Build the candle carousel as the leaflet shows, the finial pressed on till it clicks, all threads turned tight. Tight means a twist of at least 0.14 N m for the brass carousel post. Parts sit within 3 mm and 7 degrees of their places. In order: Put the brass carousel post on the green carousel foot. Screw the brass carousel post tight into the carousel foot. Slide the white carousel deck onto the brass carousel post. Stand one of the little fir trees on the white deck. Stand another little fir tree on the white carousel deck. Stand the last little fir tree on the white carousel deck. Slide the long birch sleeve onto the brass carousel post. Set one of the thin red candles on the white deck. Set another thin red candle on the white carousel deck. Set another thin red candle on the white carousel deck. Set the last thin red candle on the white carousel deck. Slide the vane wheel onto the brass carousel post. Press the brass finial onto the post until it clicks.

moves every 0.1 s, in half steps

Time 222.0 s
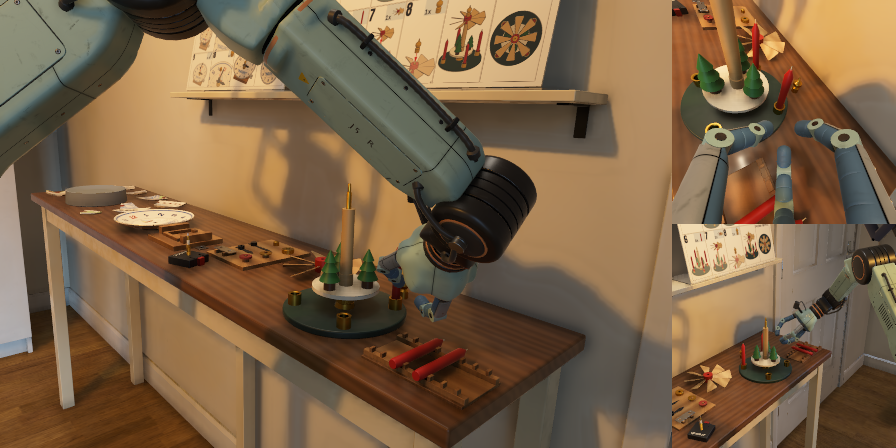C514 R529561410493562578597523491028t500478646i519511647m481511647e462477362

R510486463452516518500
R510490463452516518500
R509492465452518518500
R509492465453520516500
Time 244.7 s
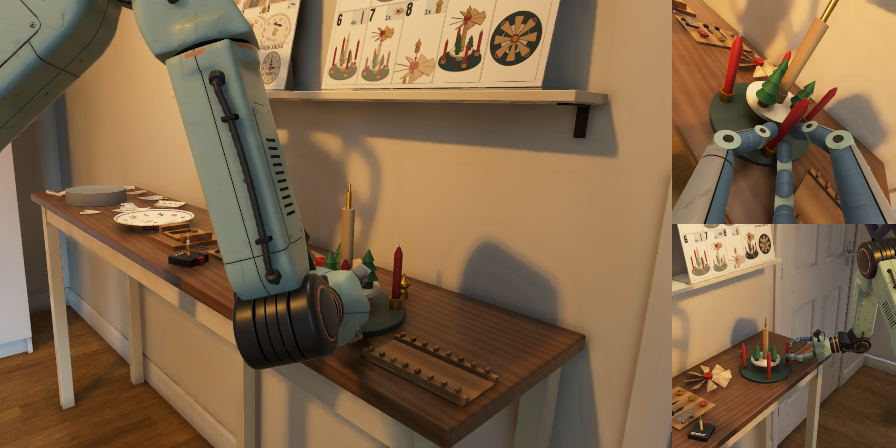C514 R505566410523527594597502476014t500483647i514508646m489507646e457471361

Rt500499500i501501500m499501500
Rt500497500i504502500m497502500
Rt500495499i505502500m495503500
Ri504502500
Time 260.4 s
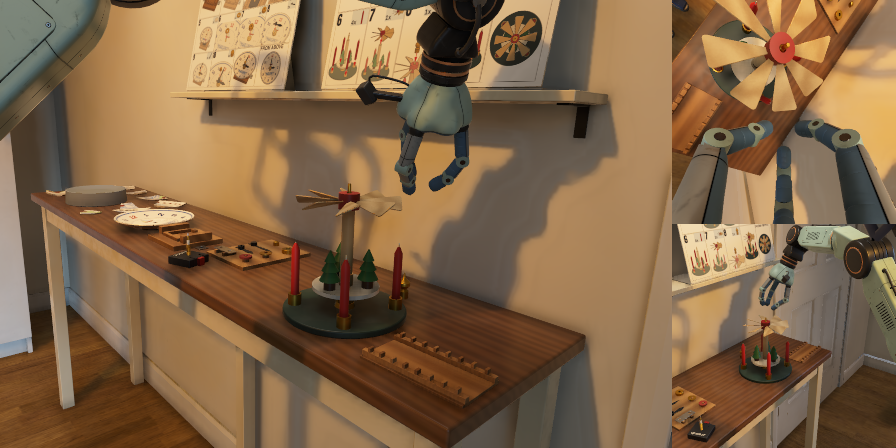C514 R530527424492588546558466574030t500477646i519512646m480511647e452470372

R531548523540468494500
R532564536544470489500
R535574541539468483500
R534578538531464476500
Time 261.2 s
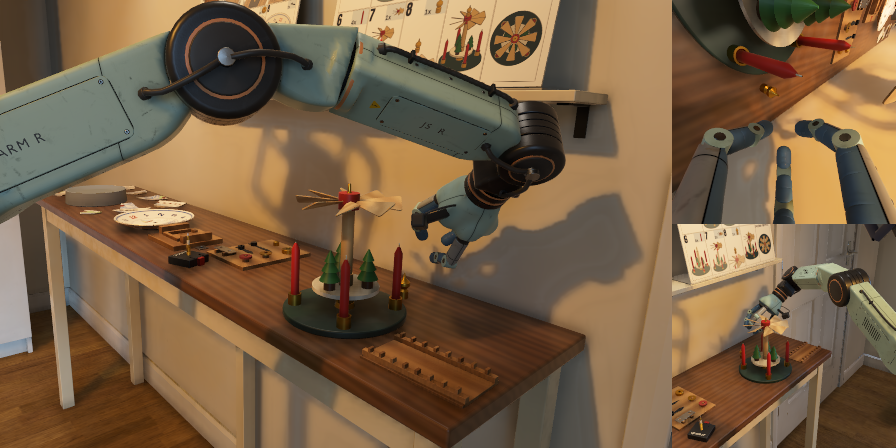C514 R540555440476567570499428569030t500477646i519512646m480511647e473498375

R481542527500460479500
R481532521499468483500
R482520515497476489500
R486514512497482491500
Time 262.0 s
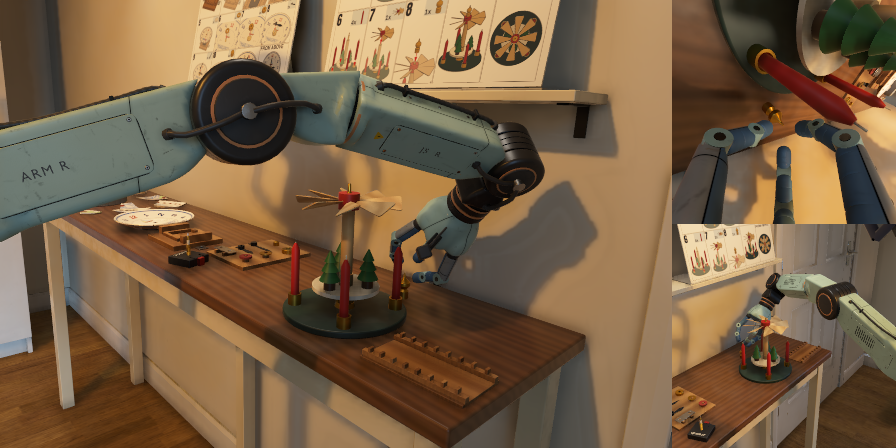C514 R533565446464575556461434564030t500477646i519512646m480511647e475507382

R492504504497490497500
R495502503499494497500
R496502501
hold
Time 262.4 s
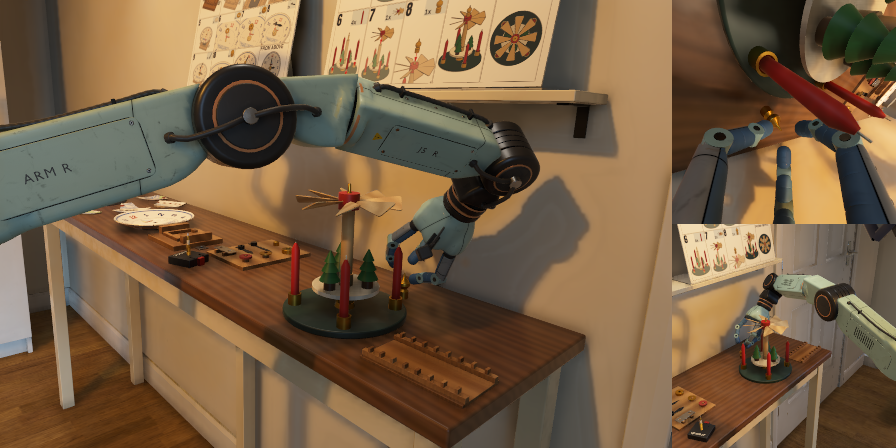C514 R532565447463577553456436563030t500477646i519512646m480511647e474508383

hold
hold
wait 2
R501504503495498496500
R501510503490496492500
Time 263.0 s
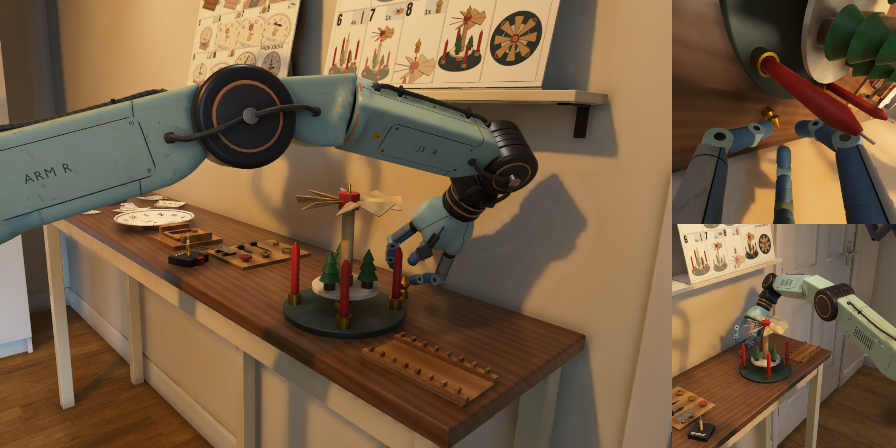C514 R532566447464579550454438564030t500477646i519512646m480511647e474508384

R501514504486494491500
R501516504485496489500
R498520506485498489500
R496520505483498488500
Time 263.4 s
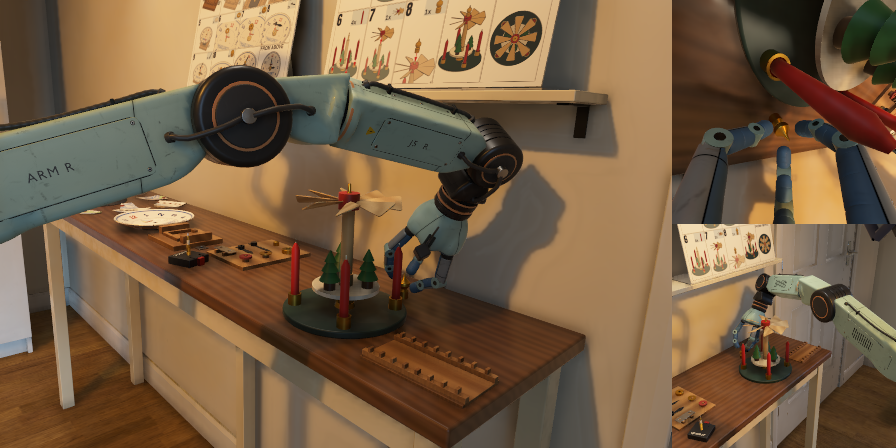C514 R532570448469586540448450569030t500477646i519512646m480511647e473508387

R496520505483500486500
R494518506485500489500
R496516505488500492500
R499512504492500493500
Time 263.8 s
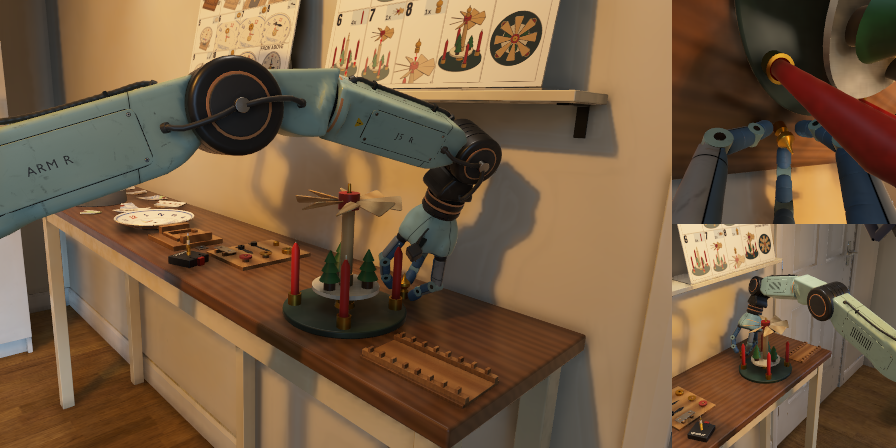C514 R531574448476592531445461573030t500477646i519512646m480511647e470505390

R500504500496500494500
R498500499
hold
hold
Rt500505500i496497500m505497500
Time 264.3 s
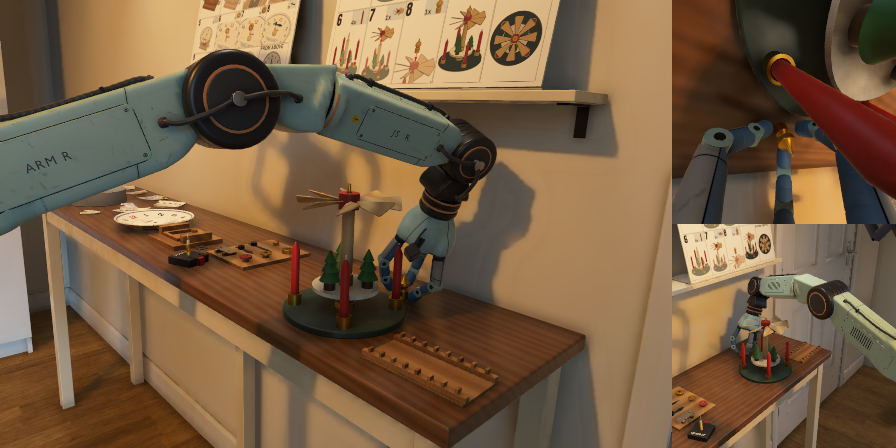C514 R531575448478593530444463574030t500477646i519512646m480511647e469504391

hold
Rt500505500i496497500m505497500
Rt500505500i496497500m505497499
Rt500505500i496498500m505497499
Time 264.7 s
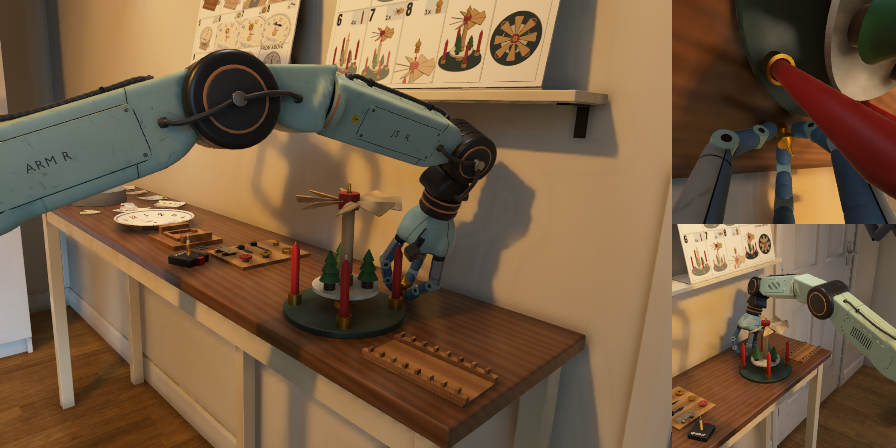C514 R531575448478593530444463574019t500483647i516509647m485508647e469504391

Rt500501500i499500500m502500500
Rt500503499i495498498m505497498
Rt500505497i492496496m508495496
Rt500503498i495497497m505497497
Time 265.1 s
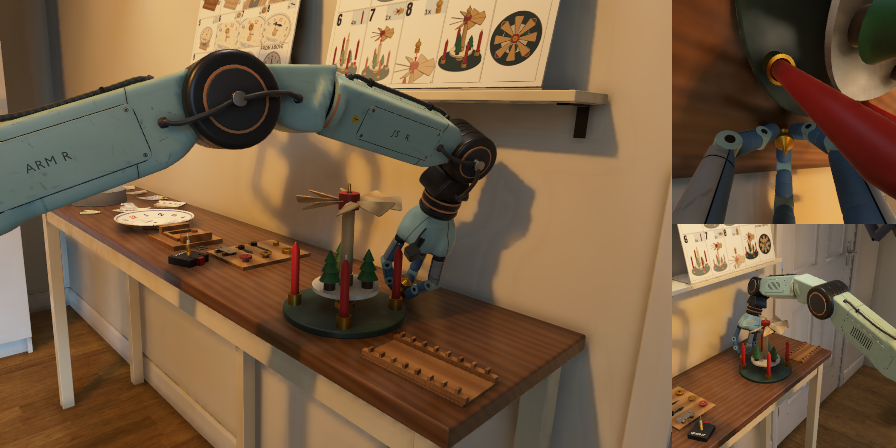C514 R531575448478593530444463574012t500486646i513507646m488506646e469504391

Rt500503498m505498497
Rt500504498i495497497m506497497
Ri494497497m507497497
Rt500505498
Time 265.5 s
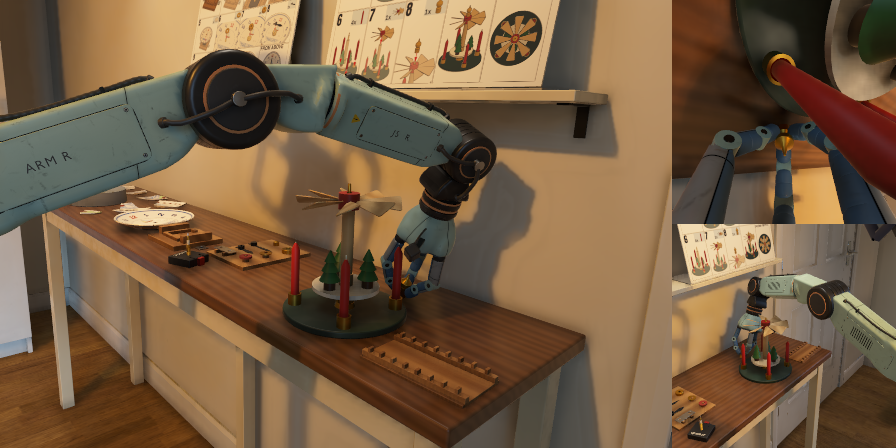C514 R531575448478593530444463574011t500486646i512507646m489506646e469504391

hold
Ri493496497m507496496
hold
hold
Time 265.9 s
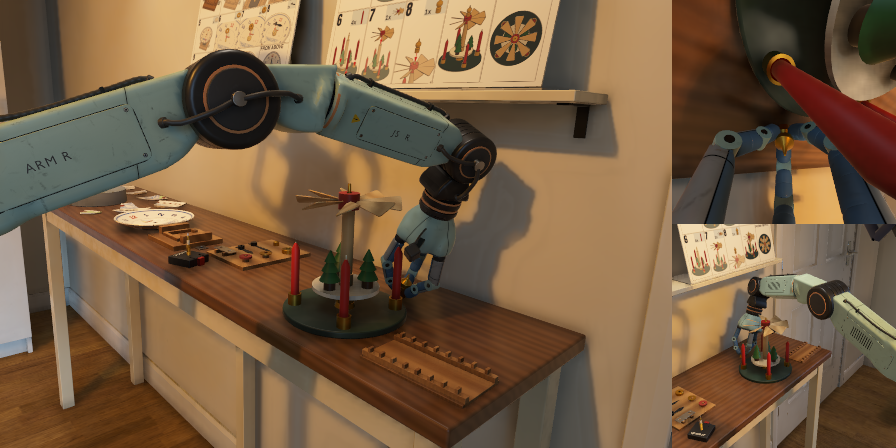C514 R531575448478593530444463574011t500486646i512507646m489506646e469504391

Rt500505498i493496496m508496496
Ri492496496
hold
Rt500506497
hold
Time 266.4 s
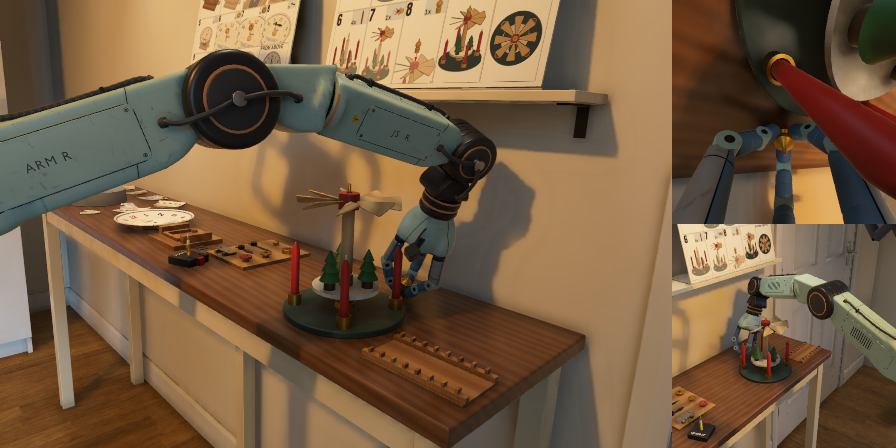C514 R531575448478593530444463574011t500486646i512507646m489506646e469504391

Rm509496495
R503494499505500504500i492495495
R503488497510500508500t500506497i491495495m509495495
R504484495511500510500
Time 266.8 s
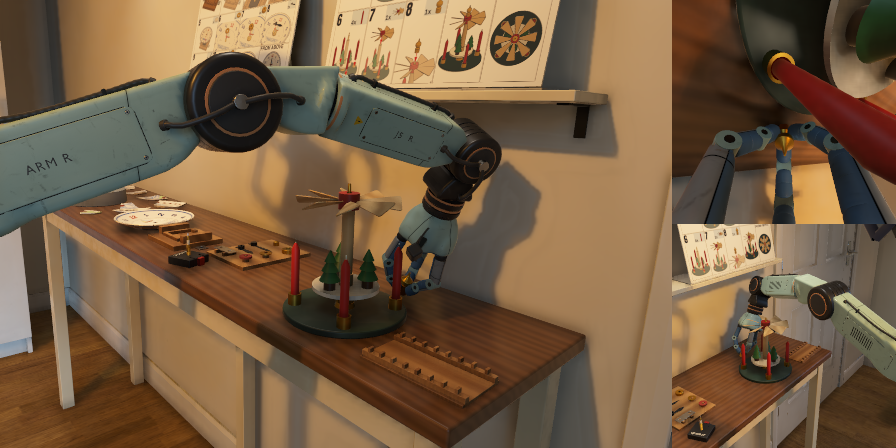C514 R531573448475591533445459573010t500487645i512507645m489506646e470505390

R504484495511500510500
R503484497511500510500
R504484495513500511500
R504484495513500511500
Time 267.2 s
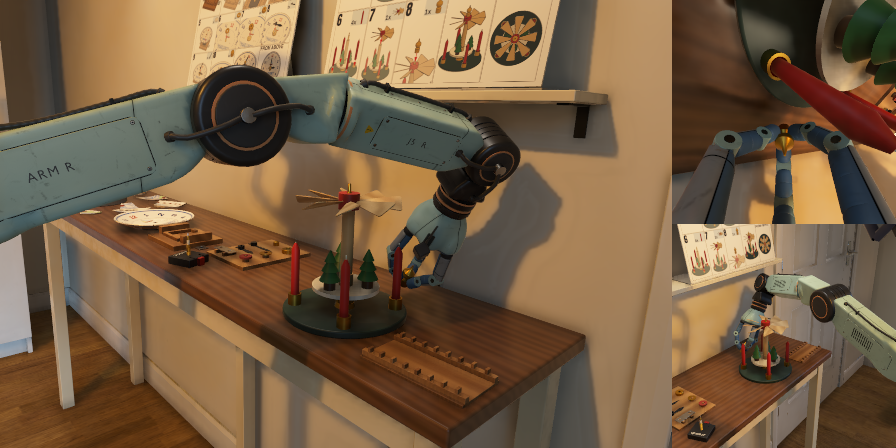C514 R532569447468586541449448568010t500487645i512507645m489506646e473508387

R504484495514500509500
R504484495514500509500
R504484495513502511500
R509482492513508511500
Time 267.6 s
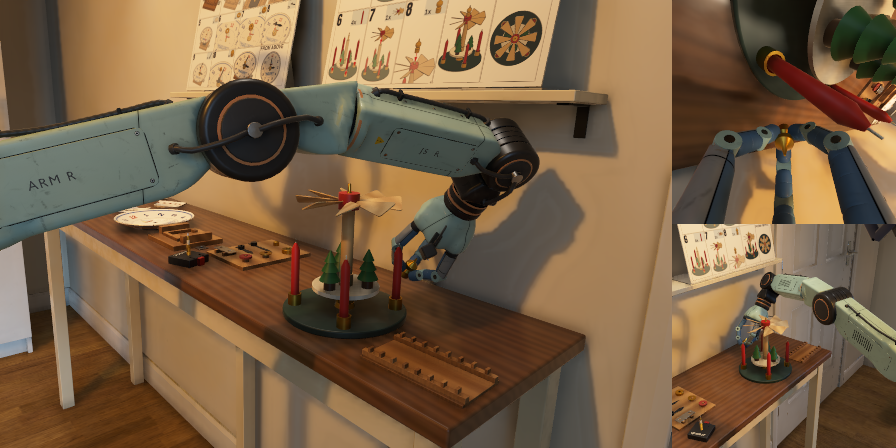C514 R533566447463578550453438563010t500487645i512507645m489506646e475512384

R514480488513516511500
R521470480513526511500
R526462473515534513500
R524452466511538516500
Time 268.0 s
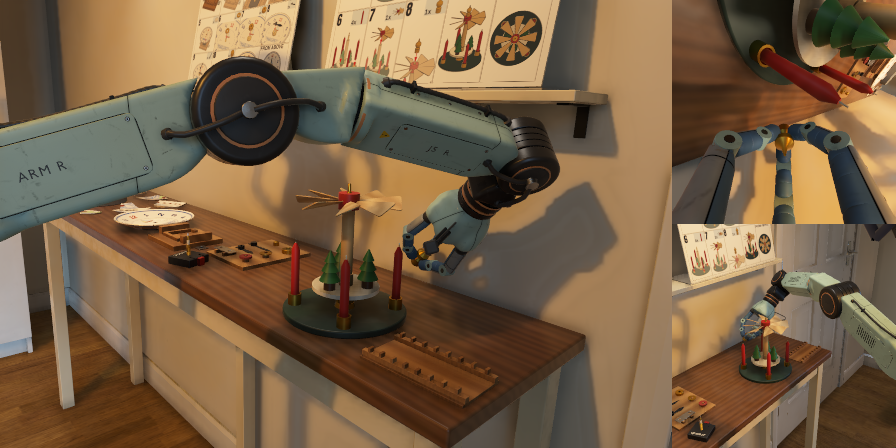C514 R537559443467569564471428563010t500487645i512507645m489506646e475505378

R520444464508540520500
R510434463501536521500
R499426464497528522500
R486420464494516517500
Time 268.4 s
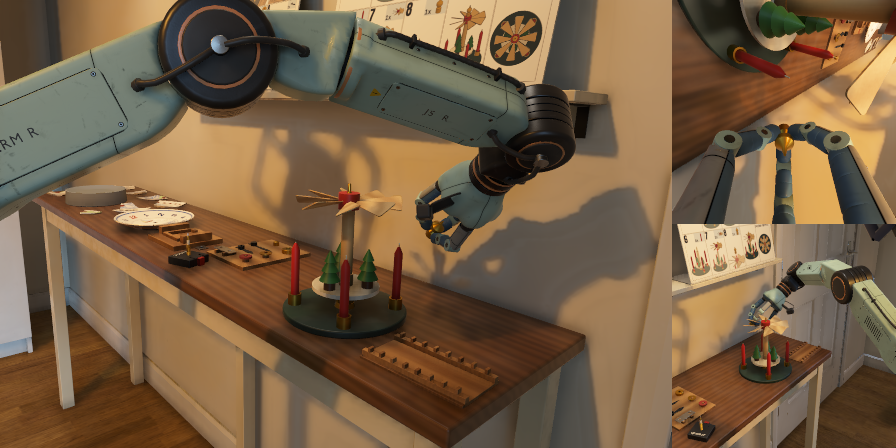C514 R539545435475563573500424565010t500487645i512507645m489506646e471493372

R478420465492504510500
R468424469493494502500
R461430472496484492500
R449444483490476486500
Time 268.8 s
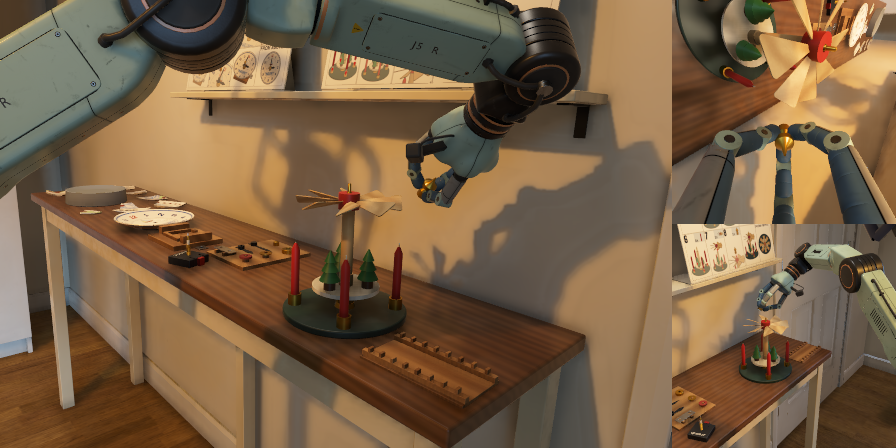C514 R532528428472566570499427569010t500487645i512507645m489506646e465482369

R440464497482472484500
R437480511475470481500
R440492516468472481500
R446496516466476481500
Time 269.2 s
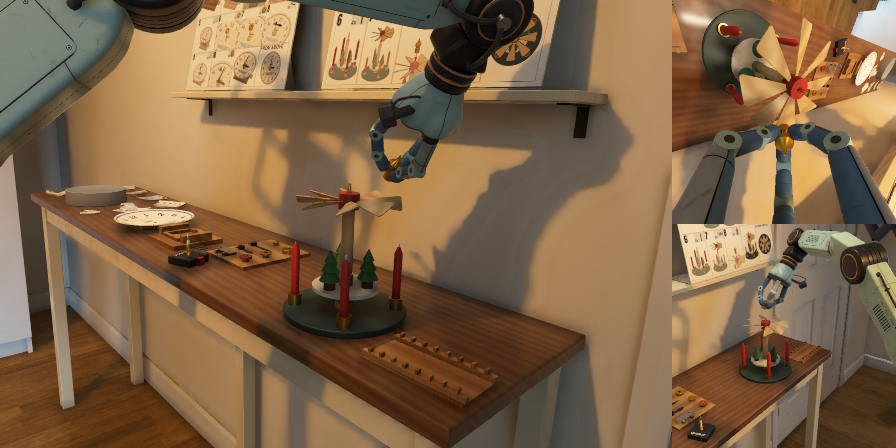C514 R519523429470581550475442578010t500487645i512507645m489506646e455473373

R451496516465478478500
R458492514466480476500
R463490511466482474500
R468486508467484472500
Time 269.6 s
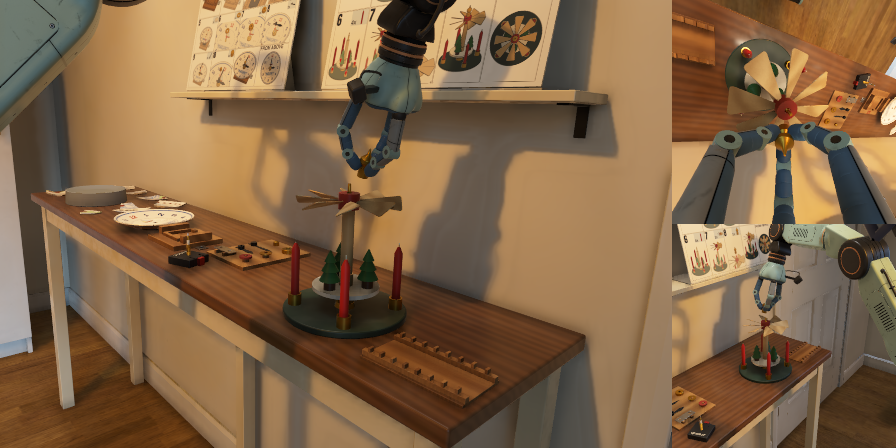C514 R510522431480595523454470584010t500487645i512507645m489506646e445467379

R474486508471484474500
R481490506476484475500
R486500504482488479500
R491508501489494488500
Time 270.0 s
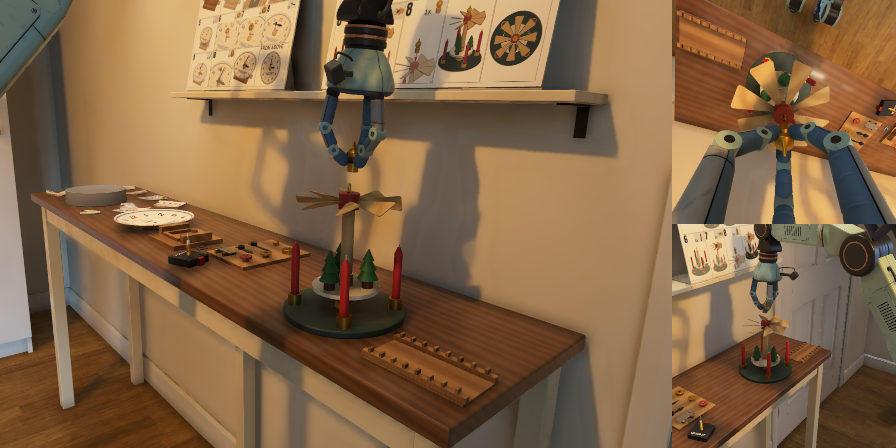C514 R506521431497600504442495581010t500487645i512507645m489506646e436462381

R497514501496498494500
R500512500
hold
hold
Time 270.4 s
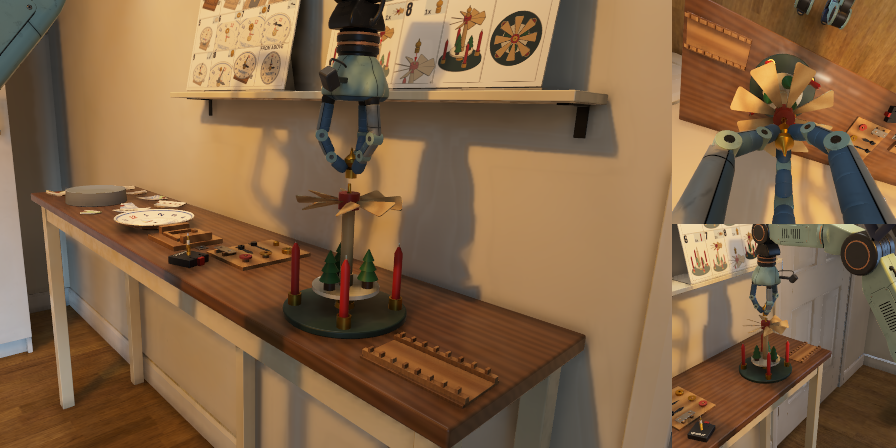C514 R506523431499600502441498581010t500487645i512507645m489506646e435462381

hold
Ri492494495m510496495
hold
hold
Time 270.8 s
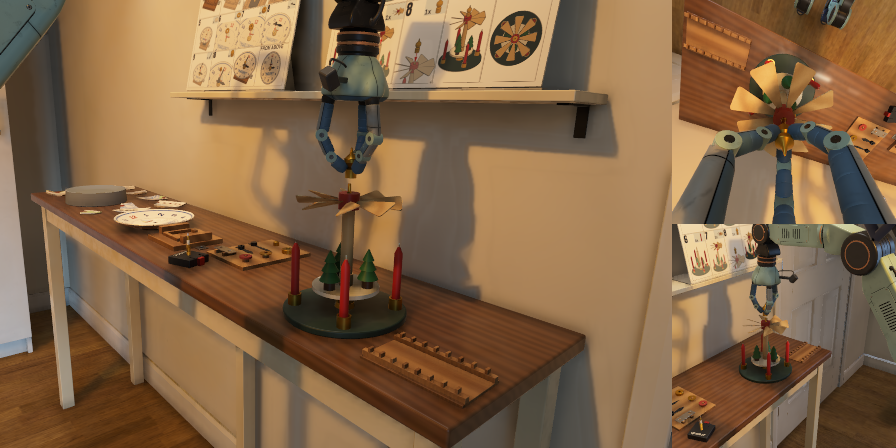C514 R506523431499600502441498581010t500487645i512506645m490506646e435462381

R500502500
R501504498
R499506497
R499506497
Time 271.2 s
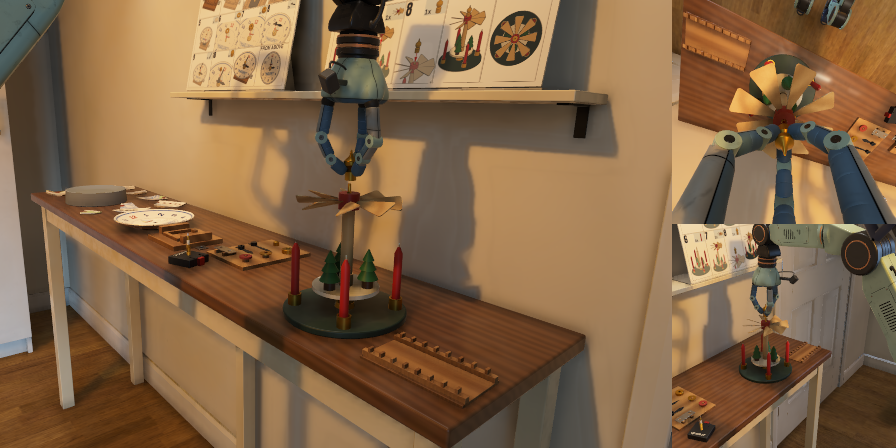C514 R505524431499600502441498581010t500486645i512506645m490506646e435461381

R499506497
R501508498
R500510500
R500510500
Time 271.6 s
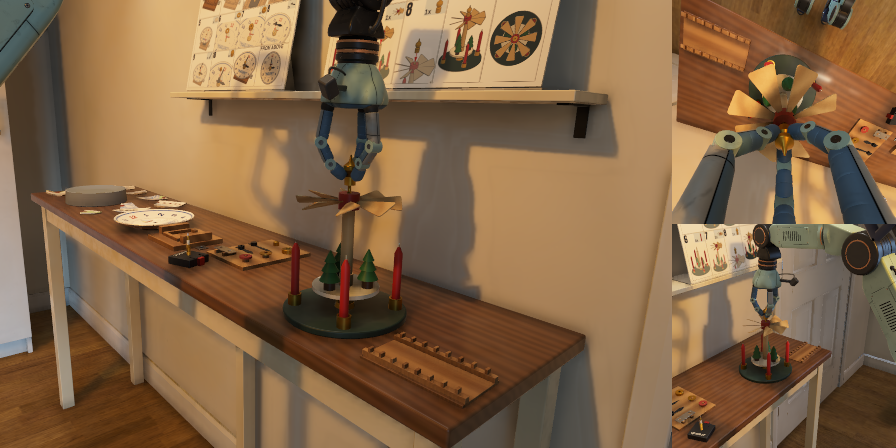C514 R505526431499600502441498581010t500486645i512506645m490506645e435461381

R500510500
R500510500
R500508500i491496495m509495495
hold
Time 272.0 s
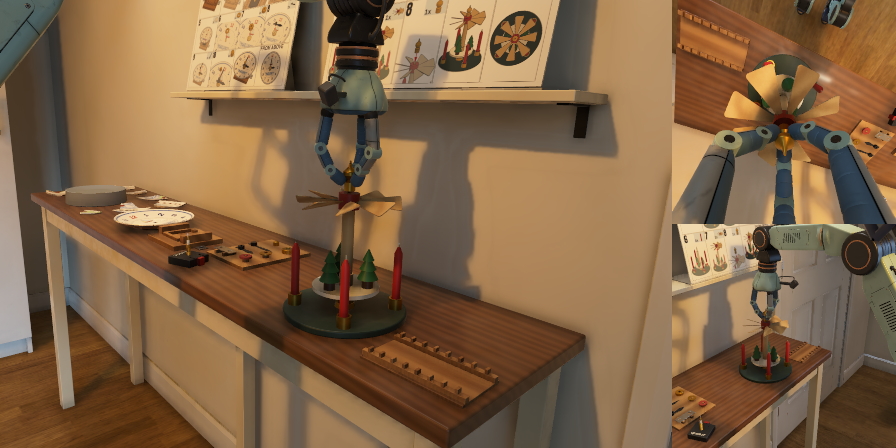C514 R505527431499600502441498581010t500487645i512506645m490506645e435461381

hold
hold
R500504500t500510495i486492492m513492492
R500506500t500511495i485492492m515491491
R500510500
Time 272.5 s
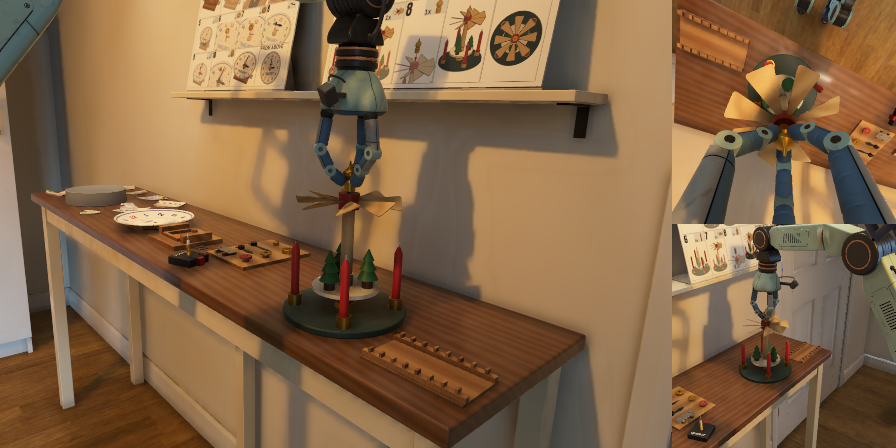C514 R505528431499600502441498581009t500487645i512506645m490506645e435461381

R500514500t500511495i485492492
R500518500
R500522500
hold
hold
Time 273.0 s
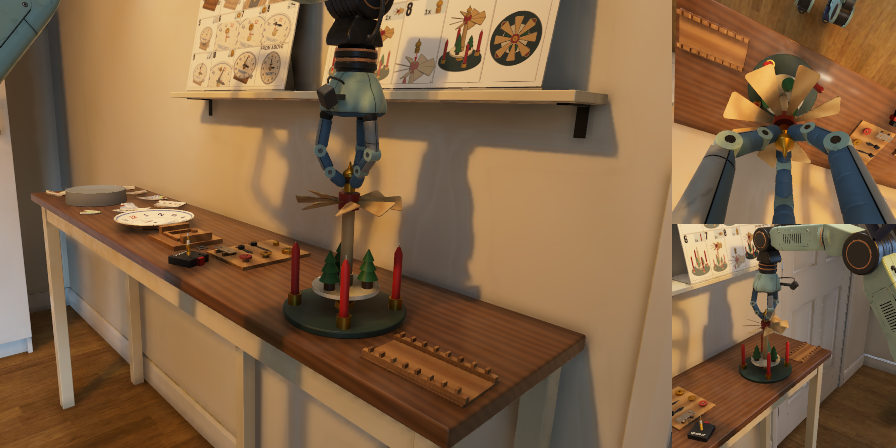C514 R505528431500600502441498581009t500488645i511507645m490506645e435461381

R500516500
R500512500
R500508500
R500504500
R500502500
R500498500
